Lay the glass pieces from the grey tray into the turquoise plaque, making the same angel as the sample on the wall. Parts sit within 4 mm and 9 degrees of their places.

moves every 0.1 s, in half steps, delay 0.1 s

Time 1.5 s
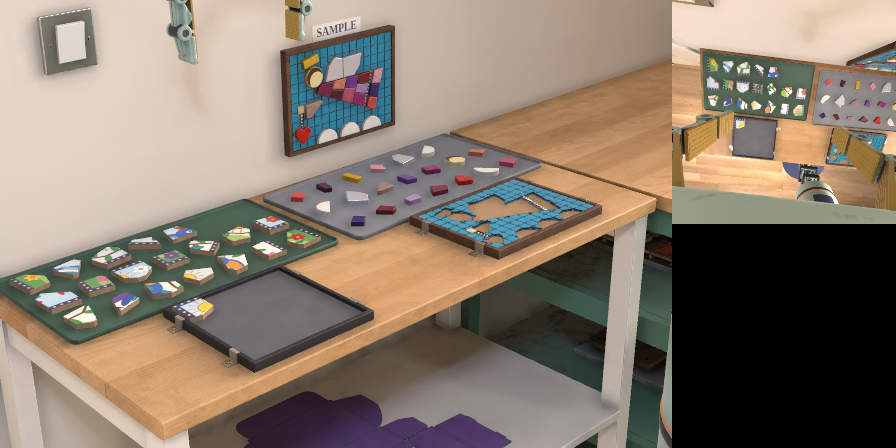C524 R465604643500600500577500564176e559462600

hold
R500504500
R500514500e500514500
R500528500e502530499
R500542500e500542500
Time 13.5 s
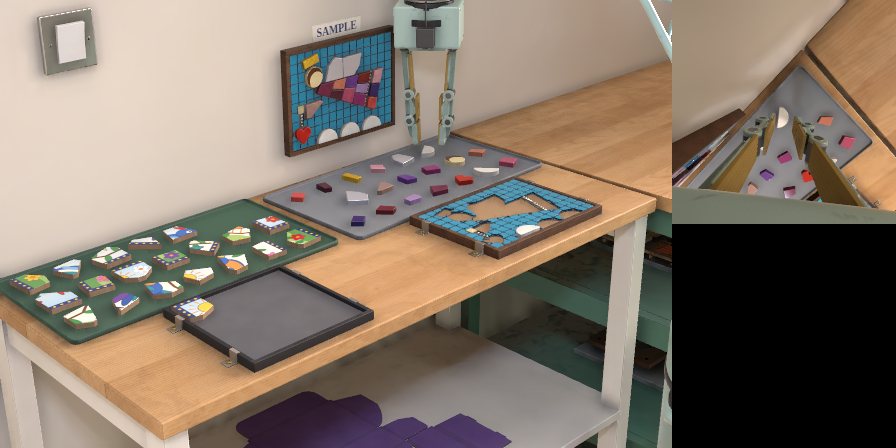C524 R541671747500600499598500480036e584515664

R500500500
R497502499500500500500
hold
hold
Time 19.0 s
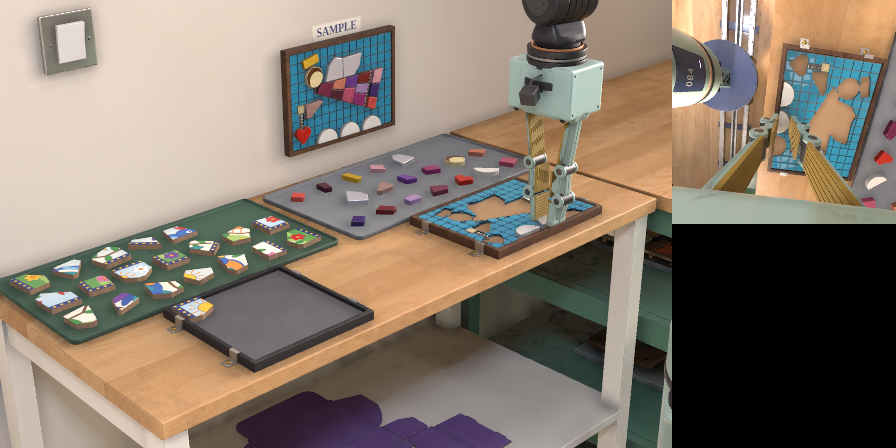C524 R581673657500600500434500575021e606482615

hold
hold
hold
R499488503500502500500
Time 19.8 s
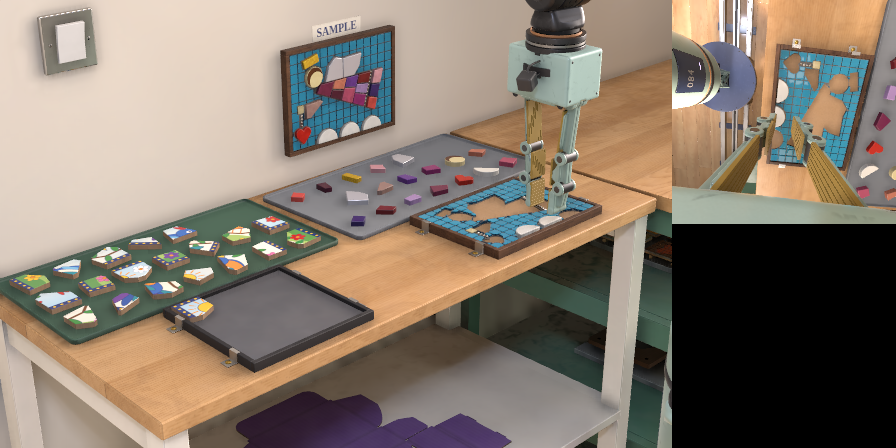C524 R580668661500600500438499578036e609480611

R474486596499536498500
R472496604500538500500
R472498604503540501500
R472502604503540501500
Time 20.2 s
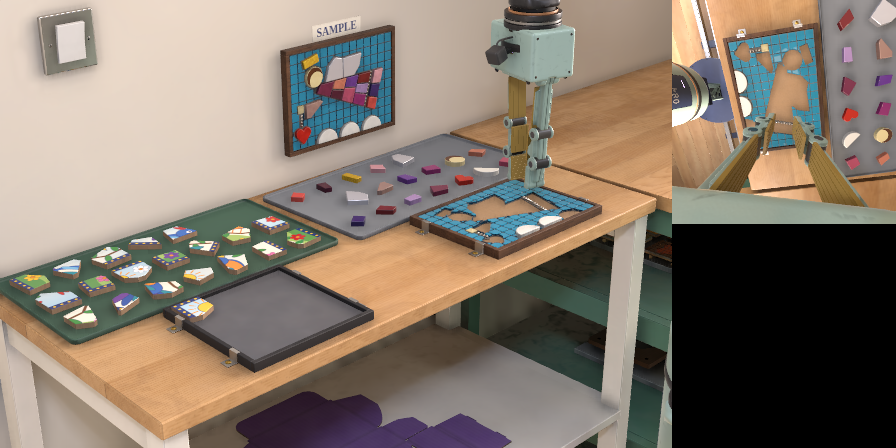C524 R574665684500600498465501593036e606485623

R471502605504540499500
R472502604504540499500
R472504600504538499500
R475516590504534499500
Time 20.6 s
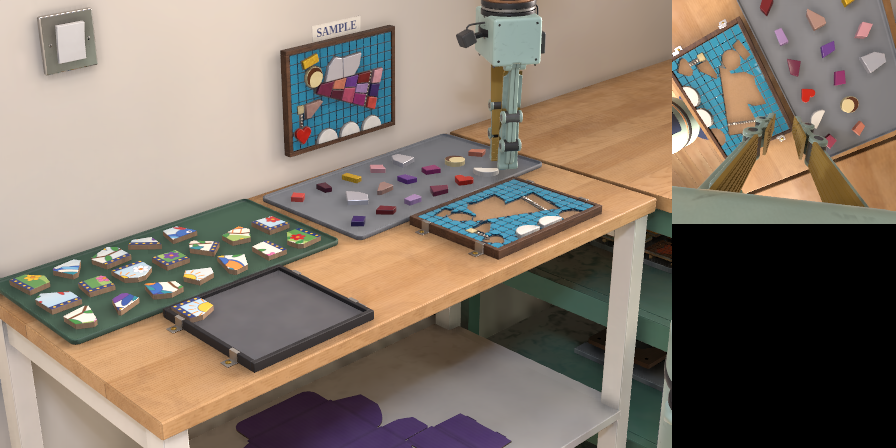C524 R568665703500600498490502599036e602490634

R479526575506528501500
R488530552506520501500
R492524530504512502500
R495514513
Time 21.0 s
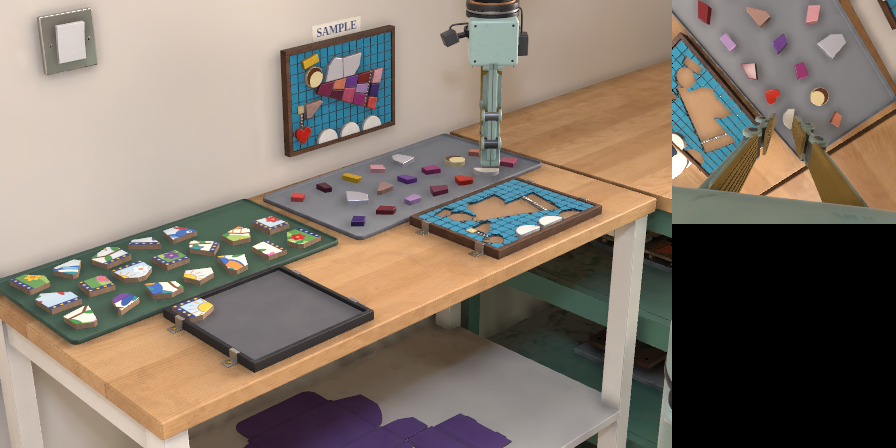C524 R564670718500600498509502600036e598498647

hold
hold
R500502500
hold
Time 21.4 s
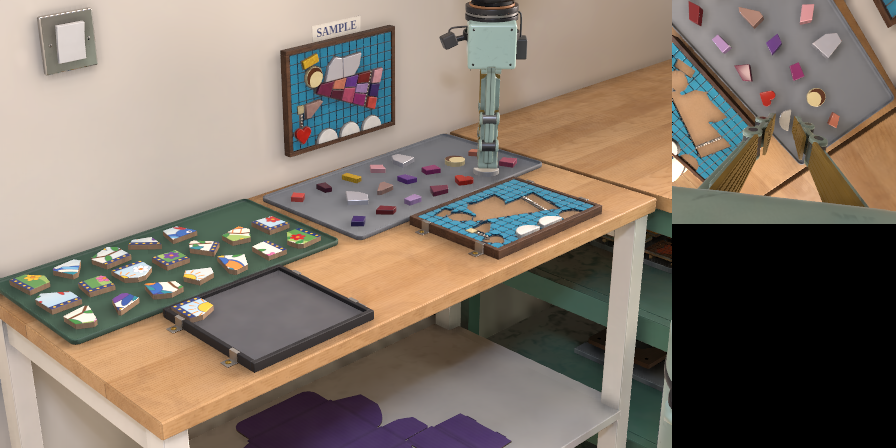C524 R564671718500600499509501600036e598498647

R498500501
hold
R498500501
R498500501
hold
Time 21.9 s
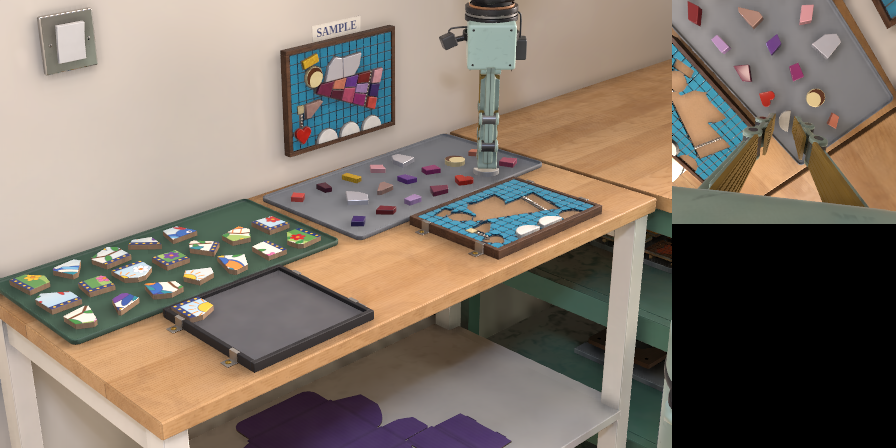C524 R564671718500600500509500600036e598498647

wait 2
R500506500
R500512500
R500516500
R502516499
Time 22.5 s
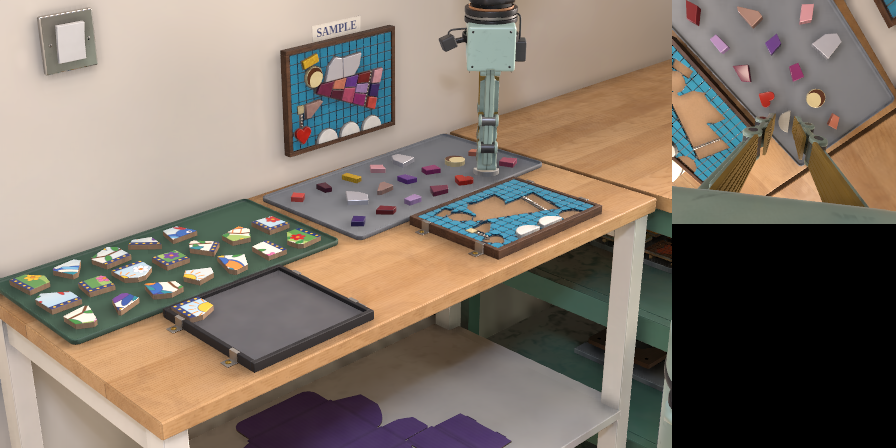C524 R564673718500600500509500600036e597499649

R500512500
R500508500
hold
hold
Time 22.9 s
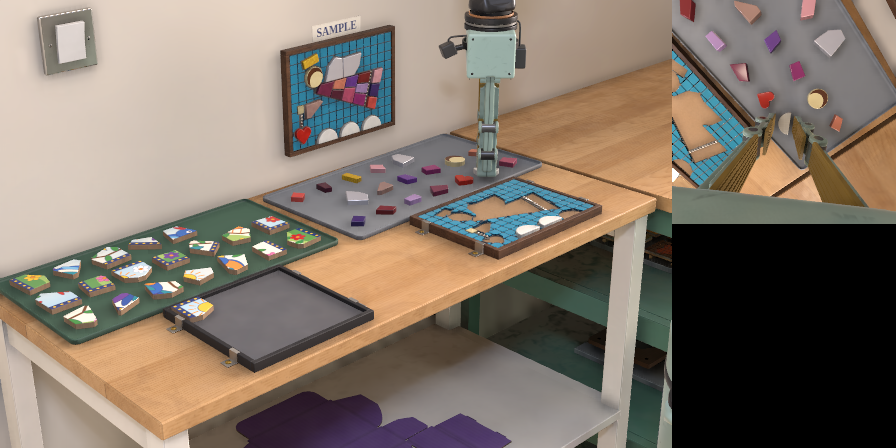C524 R564675718500600499509501600036e596500650

hold
R500500500500500500483
hold
hold
hold
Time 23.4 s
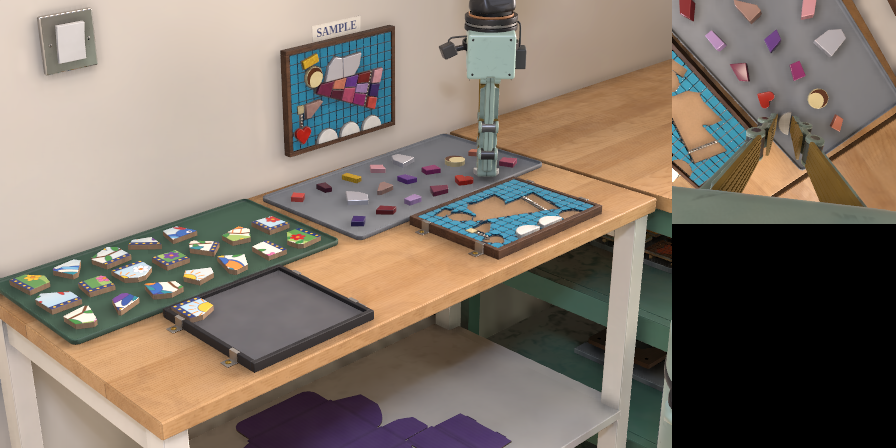C524 R564675718500600500509500600022e596500650

hold
hold
R500500500500500500496
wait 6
R502488499
R504474495500506500500
R509460482500524500500
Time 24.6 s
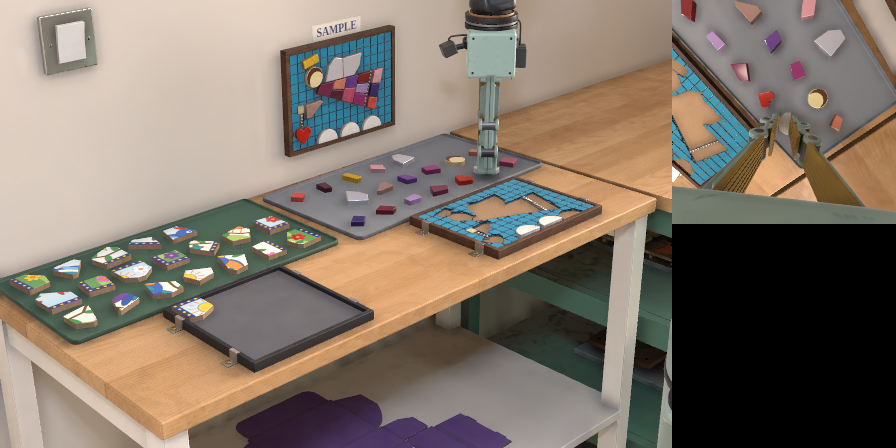C524 R564673718500600500510500600021e597500649

R518458466500542500500
R526466450500560500500
R532480441499574498500
R532492437497582499500
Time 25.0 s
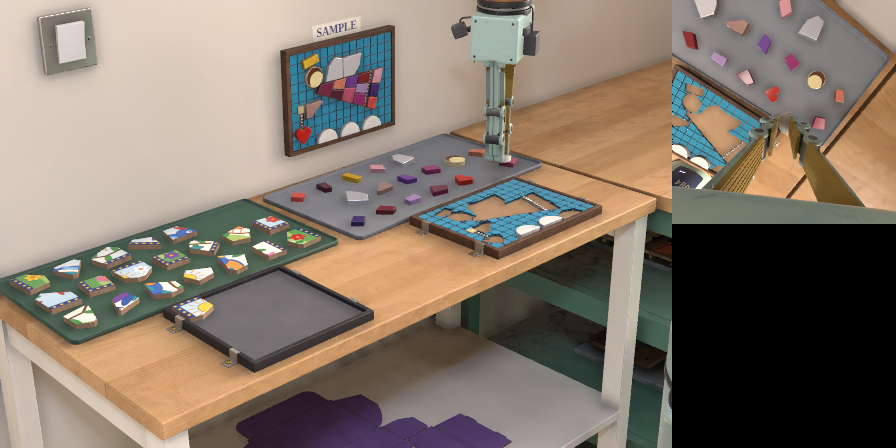C524 R570665708499600501551499586021e602491637

R532496437497582499500
R533500436497580499500
R533500436496582498500
R533500436494582499500
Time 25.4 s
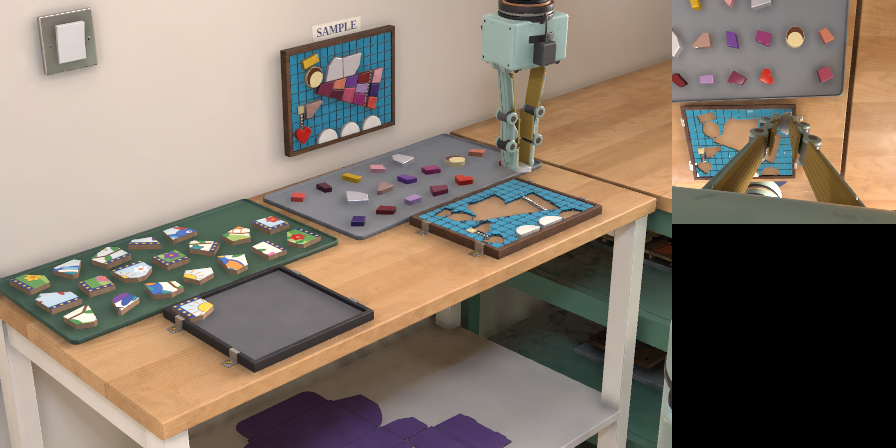C524 R576665694500600502592500540021e607486628

R533500436496582501500
R533500436497582499500
R532498437497582499500
R532500437497580499500
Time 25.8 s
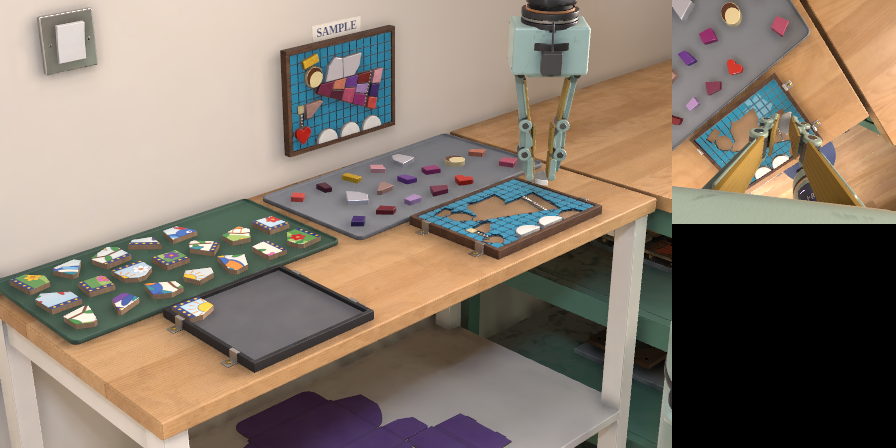C524 R583665682499600501599501487021e610483622

R533502438497578499500
R530510445496572498500
R524518454496558498500
R516524470497540499500
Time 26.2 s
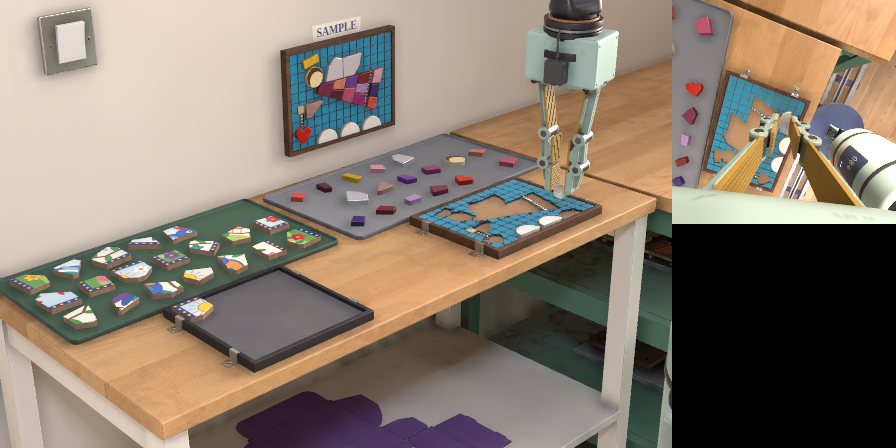C524 R590667669500600501574501433021e614480614

R509520482499524498500
R504512492499512498500
hold
hold
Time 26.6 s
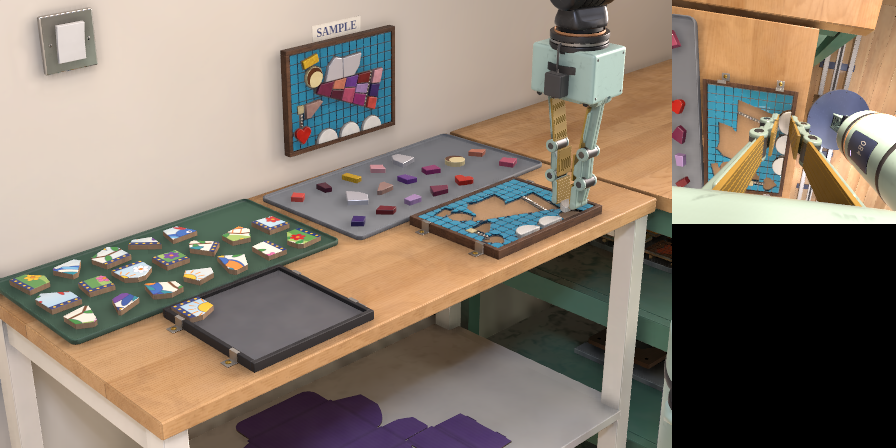C524 R591670666500600500565500424021e613481616

hold
R500504500
R500510500
R500514500
R500514500
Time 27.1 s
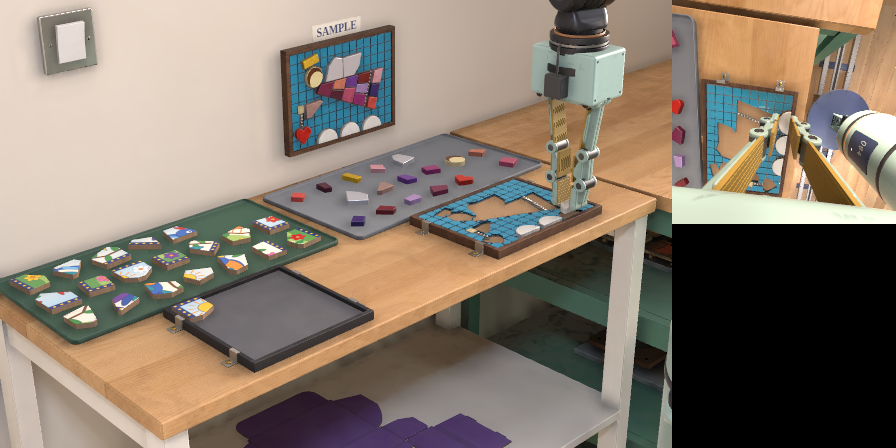C524 R591671666500600500566500424021e613481617

R500510500
R500506500
hold
hold
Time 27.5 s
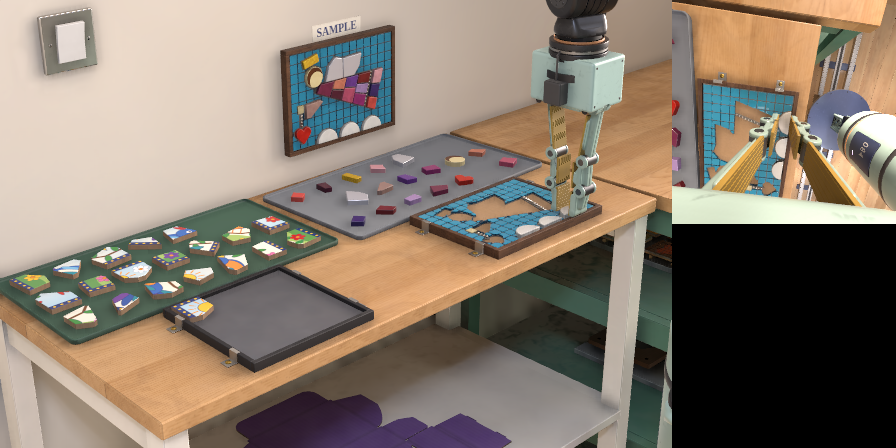C524 R591673666500600500566500424021e611482619

hold
R500500500500500500510
R500500500500500500505
hold
hold
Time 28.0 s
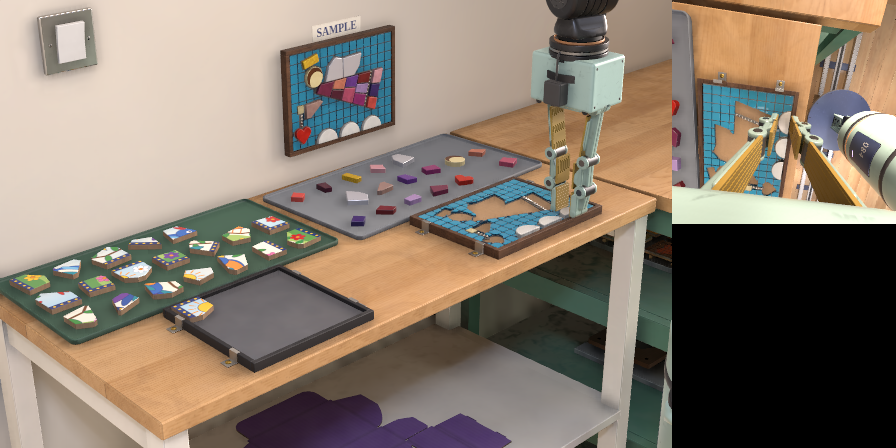C524 R591673666500600500566500425032e612482619

hold
hold
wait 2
R500488500
R495476503500500500512
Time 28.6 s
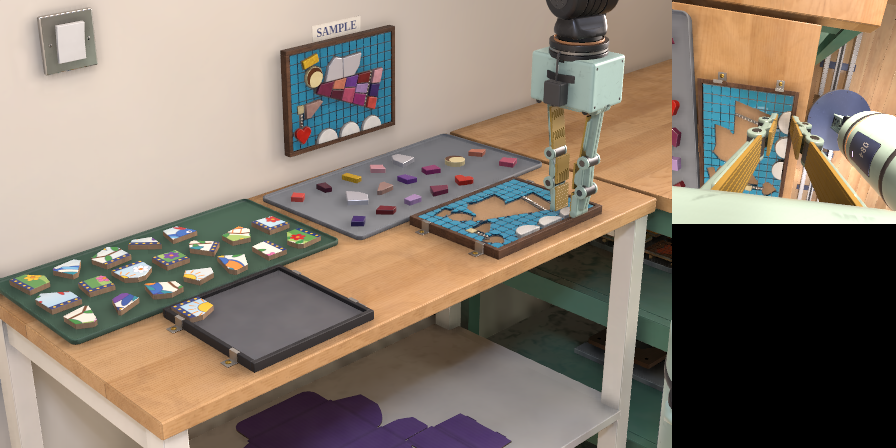C524 R591673666500600500566500425027e612482619

R476466512
R453468523498498501500
R429476535498496501500
R415486542500496500500
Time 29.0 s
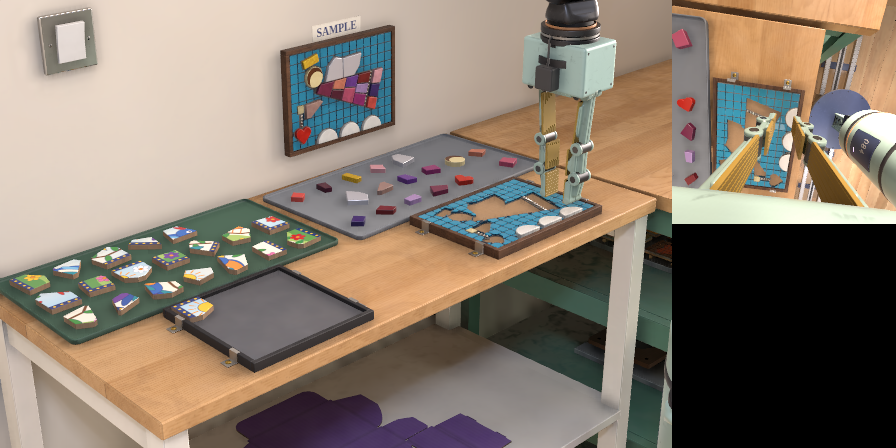C524 R584666670500600500566500425039e610481615

R406494543500496500500
R406498543499496503500
R407502545499496503500
R409502544501496504500
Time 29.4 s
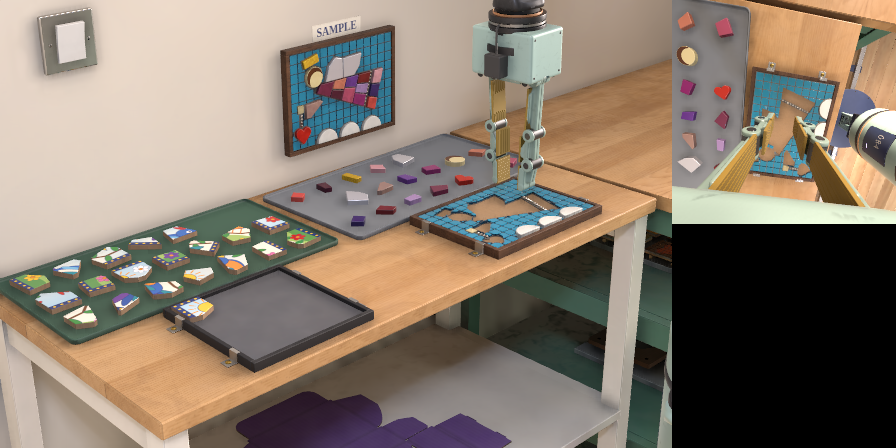C524 R565665679502600500568498427039e599486622

R407502545501494504500
R407502545
R407502545501496504500
R409502544
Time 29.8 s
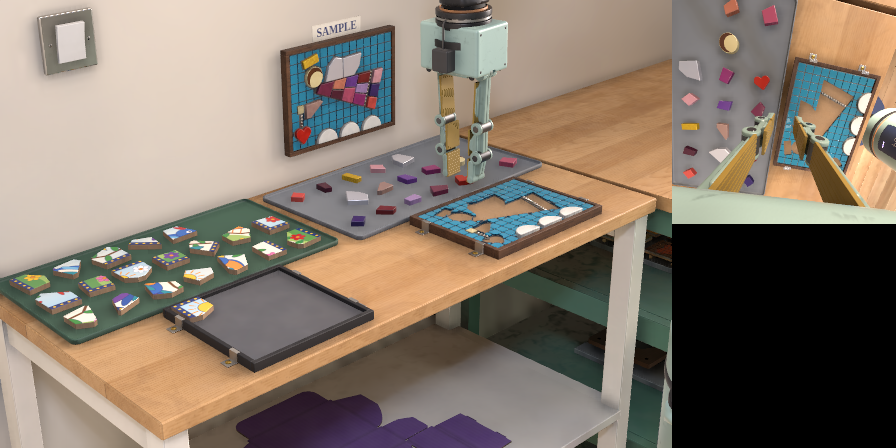C524 R545665689502600499571498429039e588492629

R407502545503496505500
R409504544503494505500
R421512537
R434526531501498504500
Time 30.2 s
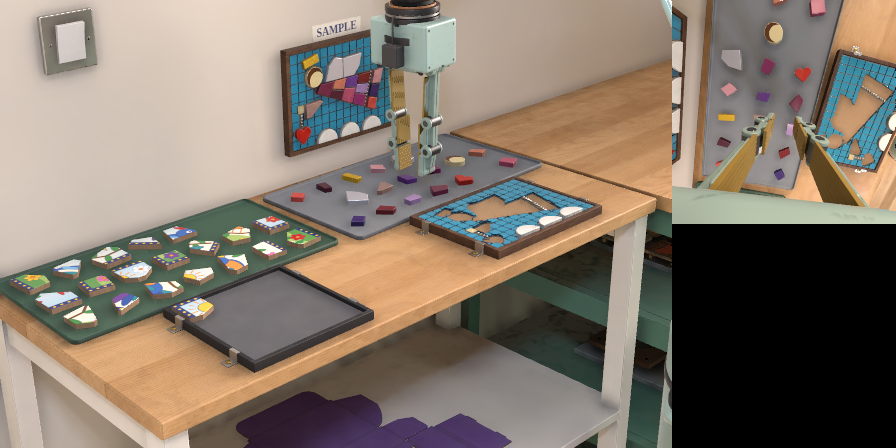C524 R526665698502600499573498432039e577499635

R454530522
R473526514502498503500
R489514505
hold
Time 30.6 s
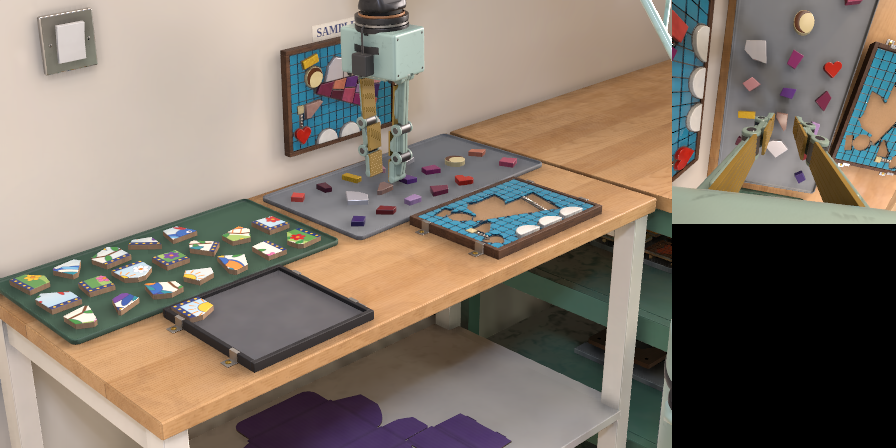C524 R518670702502600499574498432039e572503639

hold
hold
R500506500
R500512500
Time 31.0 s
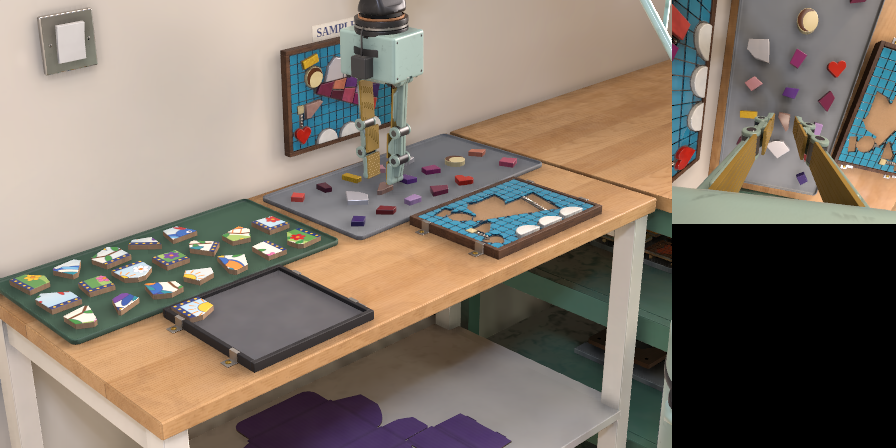C524 R517671702500600500574500433039e572503639

R500516500
R500516500
R500512500
R500510500
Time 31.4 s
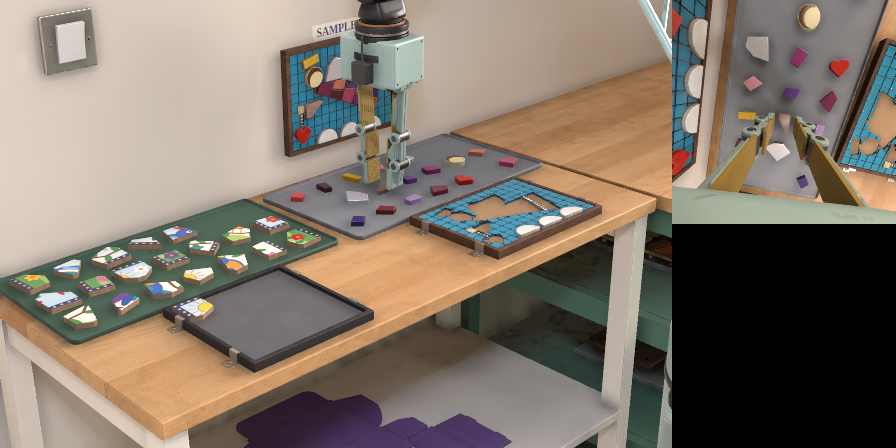C524 R517674702500600500574500433039e571504640

hold
hold
hold
R500500500500500500483
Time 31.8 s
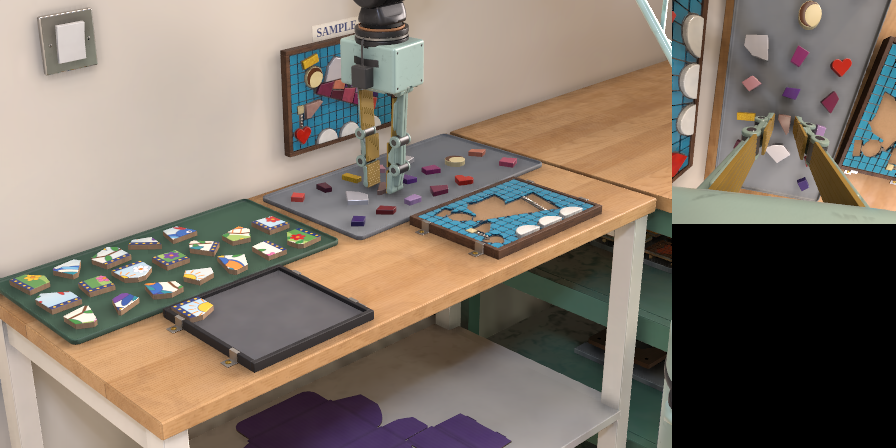C524 R517675702500600500574500433039e571505641

hold
hold
hold
hold
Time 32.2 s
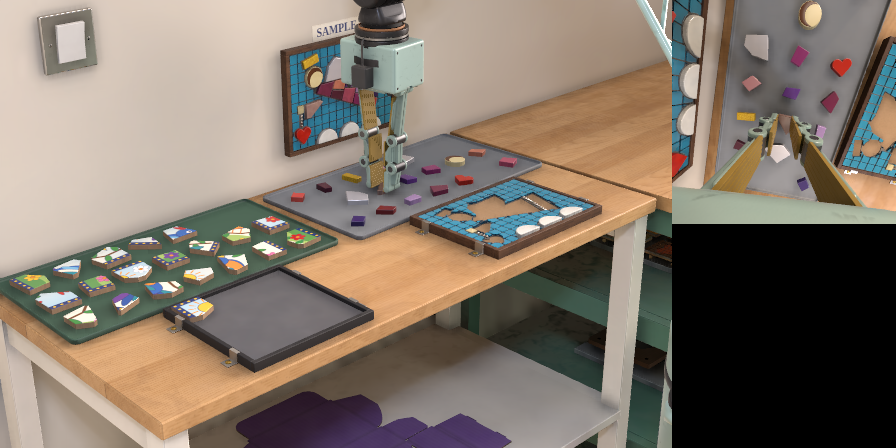C524 R517675702500600500574500433024e570505641

hold
R500500500500500500496
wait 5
R500486500
R502474496500494500500
R510460486500476500500
R519458475500456500500
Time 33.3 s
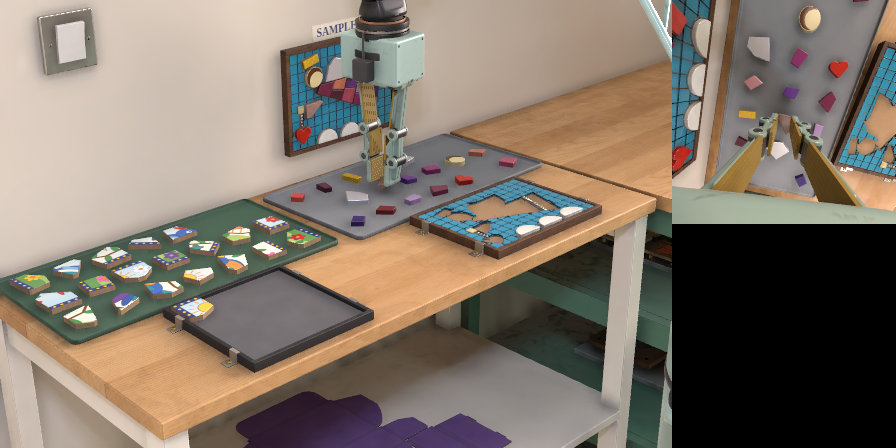C524 R518670701500600500579500439024e573502638

R529464465500438500500
R533480460499424498500
R535494456498418497500
R534498454498418497500
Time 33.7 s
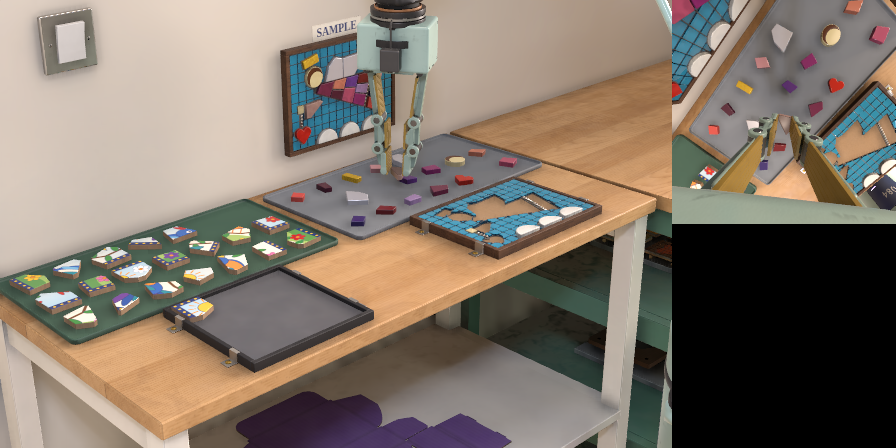C524 R524665694499600501598501480024e578497632

R536500453497418499500
R536498453497418499500
R535498456499418498500
R535500456498418497500
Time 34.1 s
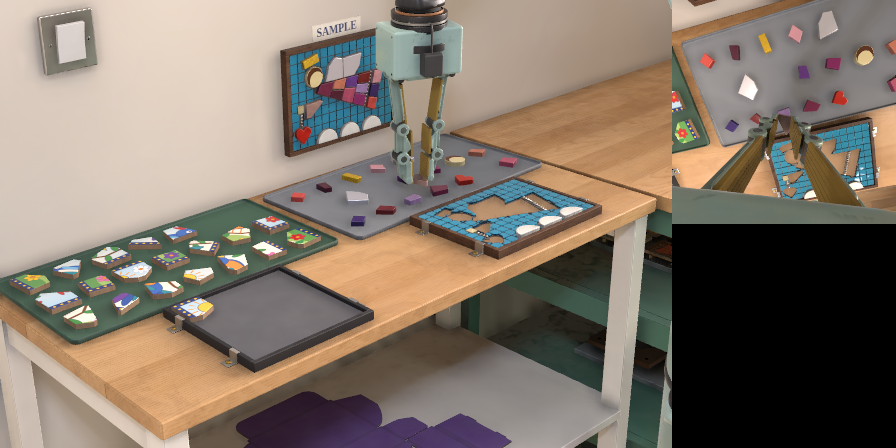C524 R531665684499600501591501541024e583492626

R535500456498418497500
R534500454499418498500
R534498454499418498500
R537500455499416498500
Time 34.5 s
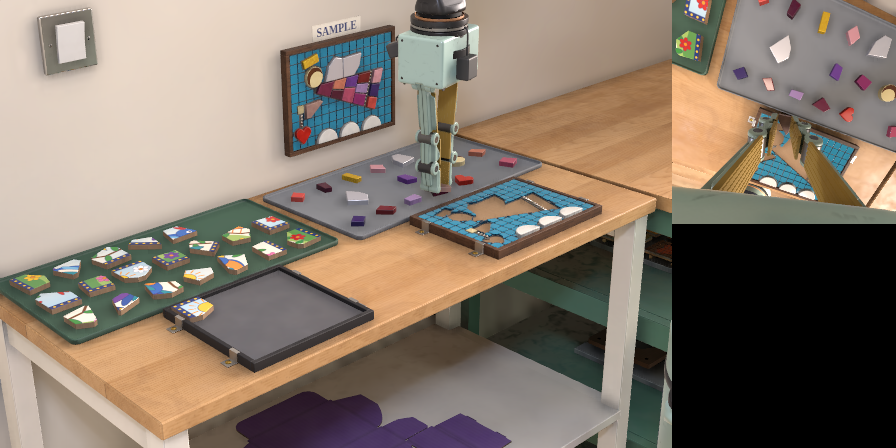C524 R539665674499600501551499586024e587488620

R537500455496418498500
R535500456496418498500
R535500456499418498500
R536500453499418498500
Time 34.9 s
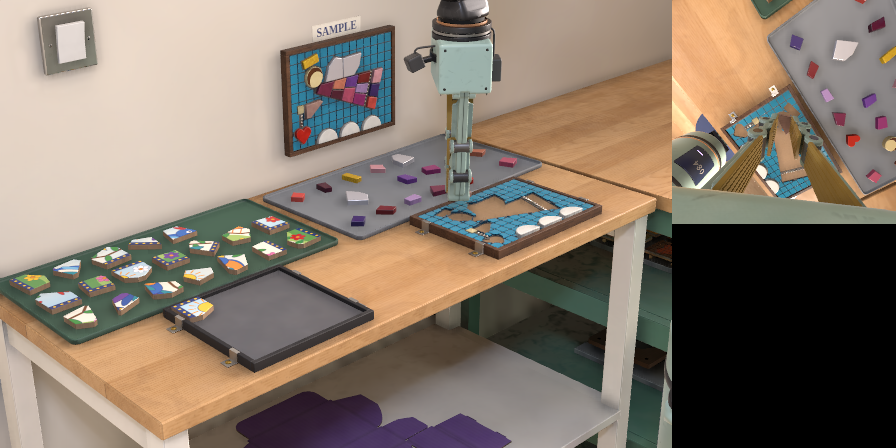C524 R547665663500600501483499598024e593484612

R535502456499420498500
R530512462499430498500
R523520470497442499500
R515522480496462498500
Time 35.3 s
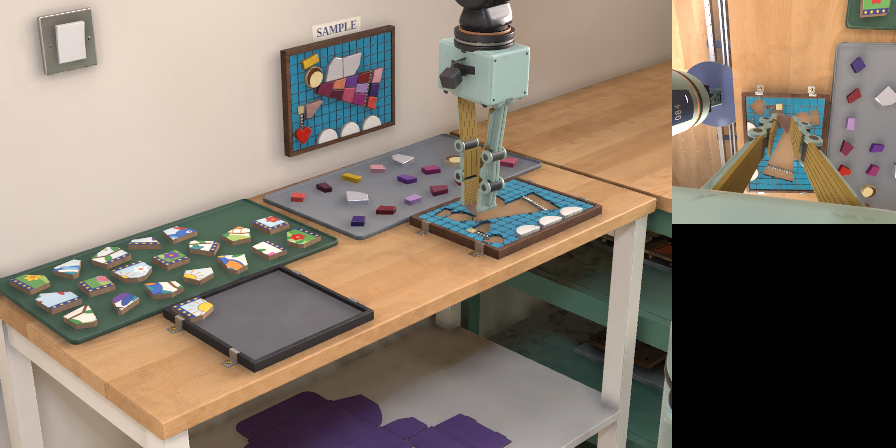C524 R554667655499600501435499576024e596482609

R511518488499478498500
hold
R502502499500498500500
hold
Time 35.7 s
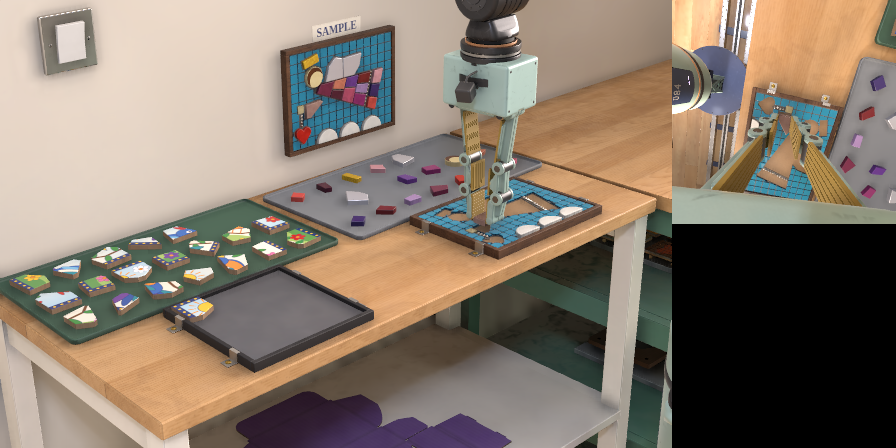C524 R555670653500600500428500569024e595483610

hold
R500504500
R500510500
R500514500
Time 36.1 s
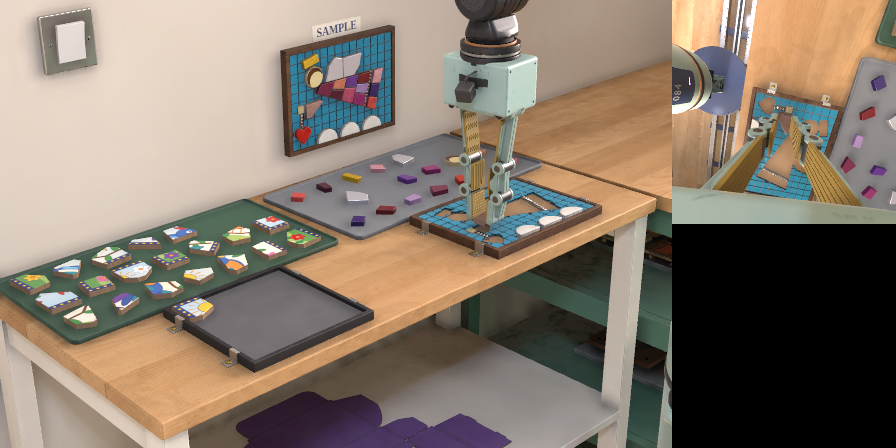C524 R555671653500600500428500569024e594483611

R500514500
R500510500
R500506500
hold
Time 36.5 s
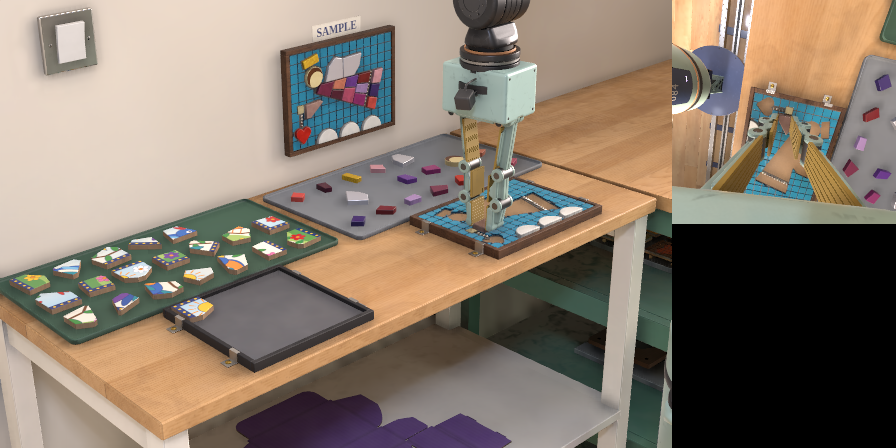C524 R555673653500600500428500569024e593484613

hold
hold
R500500500500498500510
R500502500500498500505
R500500500500500500500
